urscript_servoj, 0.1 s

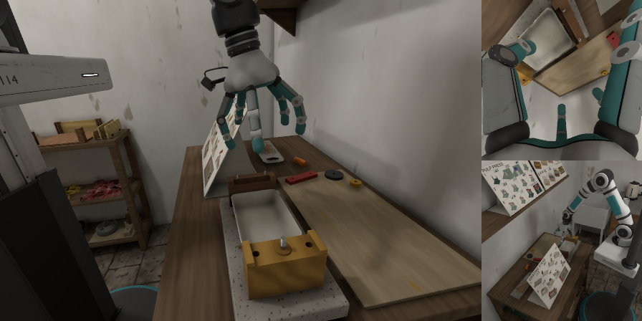R joints -5 28 118 -1 20 -8, 572 41 236, 22 1 -97, 95 23 22, 125, tips 0 -72 147, 112 -37 129, 41 56 146, -41 56 147, -112 -37 129. Torso joints 840. Base. Camera 563 -387 361, -9 91 -40, 100 8 -6
servoj([-0.0808, 0.4947, 2.0680, -0.0190, 0.3505, -0.1381])
rq_move(54)
set_thumb([0.000, -0.072, 0.147])
set_index([0.112, -0.037, 0.129])
set_middle([0.041, 0.056, 0.146])
set_ring([-0.041, 0.056, 0.147])
set_little([-0.112, -0.037, 0.129])
set_torso([0.840])
set_base([0.000, 0.000, 0.0000])

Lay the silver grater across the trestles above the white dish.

servoj([-0.1329, 0.3679, 2.1528, -0.0073, 0.2658, -0.0966])
rq_move(68)
set_thumb([0.000, -0.065, 0.147])
set_index([0.113, -0.037, 0.129])
set_middle([0.038, 0.052, 0.146])
set_ring([-0.039, 0.053, 0.147])
set_little([-0.112, -0.036, 0.129])
set_base([0.000, 0.000, 0.0001])
